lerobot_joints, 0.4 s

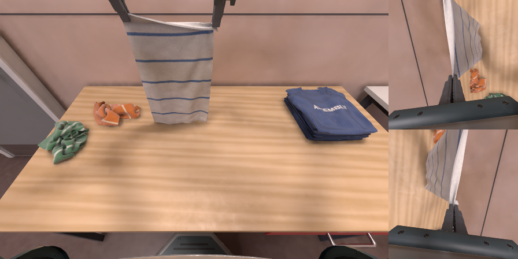R joints 126 23 -99 96 91 -81 -17, 689 -67 1283, 56 0 -83, 83 -1 56, 3. L joints 114 38 -81 100 83 -94 -30, 691 204 1296, 56 -1 -83, -83 0 -56, 3. Torso joints 718. Base. Head 0 50. Camera 134 0 1439, 64 0 -77, 0 -100 0
{"right_j1.pos": 126.1, "right_j2.pos": 22.8, "right_j3.pos": -99.4, "right_j4.pos": 95.9, "right_j5.pos": 90.8, "right_j6.pos": -81.2, "right_j7.pos": -16.8, "right_grip.pos": 2, "left_j1.pos": 114.4, "left_j2.pos": 38.5, "left_j3.pos": -80.6, "left_j4.pos": 99.8, "left_j5.pos": 83.0, "left_j6.pos": -94.1, "left_j7.pos": -29.8, "left_grip.pos": 2, "t1.pos": 718.4, "forward.pos": 0.0, "left.pos": 0.0, "turn_left.pos": 0.0, "pan.pos": -0.1, "tilt.pos": 50.1}

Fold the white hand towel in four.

{"right_j1.pos": 125.6, "right_j2.pos": 24.4, "right_j3.pos": -100.4, "right_j4.pos": 104.0, "right_j5.pos": 93.2, "right_j6.pos": -81.3, "right_j7.pos": -10.5, "right_grip.pos": 4, "left_j1.pos": 112.5, "left_j2.pos": 41.1, "left_j3.pos": -80.6, "left_j4.pos": 108.0, "left_j5.pos": 86.3, "left_j6.pos": -96.1, "left_j7.pos": -24.3, "left_grip.pos": 2, "t1.pos": 718.4, "forward.pos": 0.0, "left.pos": 0.0, "turn_left.pos": 0.0, "pan.pos": -0.1, "tilt.pos": 50.1}
